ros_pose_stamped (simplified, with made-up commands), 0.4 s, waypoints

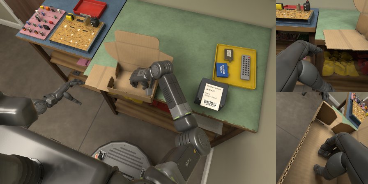R 463 -24 797, 1 1 -100, 1 100 1, 28, tips 16 24 124, 21 67 125, 4 67 125, -13 68 122, -28 70 109. L 342 272 754, 33 -60 -73, -94 -30 -18, 96, tips 15 13 123, 21 -102 126, 4 -106 125, -12 -107 122, -28 -104 102. Base. Camera 88 -228 1621, 37 22 -90, 36 -93 -7
right_pose: {position: {x: 0.4628, y: -0.0240, z: 0.7972}, orientation: {x: 0.004, y: 1.000, z: 0.004, w: 0.004}}
right_gripper: {position: 0.0279}
right_thumb: {thumb_x: 0.0158, thumb_y: 0.0240, thumb_z: 0.1238}
right_index: {index_x: 0.0209, index_y: 0.0666, index_z: 0.1250}
right_middle: {middle_x: 0.0036, middle_y: 0.0673, middle_z: 0.1250}
right_ring: {ring_x: -0.0128, ring_y: 0.0677, ring_z: 0.1216}
right_little: {little_x: -0.0278, little_y: 0.0696, little_z: 0.1093}
left_pose: {position: {x: 0.3419, y: 0.2720, z: 0.7544}, orientation: {x: 0.731, y: -0.575, z: 0.340, w: 0.144}}
left_gripper: {position: 0.0960}
left_thumb: {thumb_x: 0.0149, thumb_y: 0.0125, thumb_z: 0.1229}
left_index: {index_x: 0.0211, index_y: -0.1015, index_z: 0.1256}
left_middle: {middle_x: 0.0042, middle_y: -0.1062, middle_z: 0.1255}
left_ring: {ring_x: -0.0125, ring_y: -0.1065, ring_z: 0.1217}
left_little: {little_x: -0.0280, little_y: -0.1040, little_z: 0.1024}
base: {forward: 0.0000, left: 0.0000, turn_left: 0.000}

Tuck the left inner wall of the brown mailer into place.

right_pose: {position: {x: 0.4614, y: -0.0253, z: 0.7848}, orientation: {x: 0.003, y: 1.000, z: 0.005, w: 0.000}}
right_gripper: {position: 0.0090}
right_thumb: {thumb_x: 0.0160, thumb_y: 0.0369, thumb_z: 0.1208}
right_index: {index_x: 0.0210, index_y: 0.0604, index_z: 0.1230}
right_middle: {middle_x: 0.0046, middle_y: 0.0642, middle_z: 0.1240}
right_ring: {ring_x: -0.0127, ring_y: 0.0680, ring_z: 0.1216}
right_little: {little_x: -0.0278, little_y: 0.0691, little_z: 0.1094}
left_pose: {position: {x: 0.3434, y: 0.2718, z: 0.7543}, orientation: {x: 0.731, y: -0.575, z: 0.339, w: 0.145}}
left_thumb: {thumb_x: 0.0148, thumb_y: 0.0133, thumb_z: 0.1231}
left_index: {index_x: 0.0212, index_y: -0.1053, index_z: 0.1243}
left_middle: {middle_x: 0.0045, middle_y: -0.1063, middle_z: 0.1253}
left_ring: {ring_x: -0.0124, ring_y: -0.1066, ring_z: 0.1216}
left_little: {little_x: -0.0281, little_y: -0.1042, little_z: 0.1025}
base: {forward: 0.0001, left: 0.0001, turn_left: 0.000}
